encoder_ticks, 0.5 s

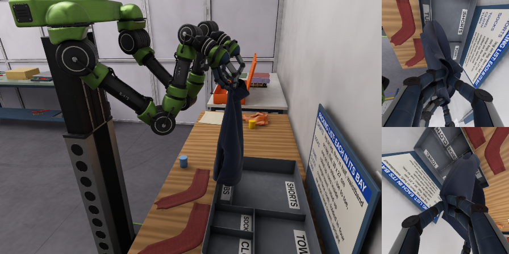R joints -27 38 126 -41 -106 -149, 588 -62 594, 43 7 -90, -79 51 -34, 0, tips 0 -8 146, 12 10 147, -12 6 146. L joints -12 38 126 7 -105 -157, 589 55 593, 24 -38 -90, 97 0 26, 0, tips 0 11 144, 12 -7 145, -12 -4 146. Torso joints 787. Base. Camera 662 -968 849, -23 88 -42, 97 23 -5
1740,2475,3478,1586,846,347,0,0,-8,146,12,10,147,-12,6,146,1910,2481,3483,2123,848,261,0,0,11,144,12,-7,145,-12,-4,146,787,0,0,2048

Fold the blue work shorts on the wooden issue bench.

1740,2475,3479,1585,846,347,0,0,18,130,12,-11,137,-12,-14,136,1910,2481,3484,2124,848,261,0,0,-10,132,12,9,138,-12,14,136,787,0,0,2048
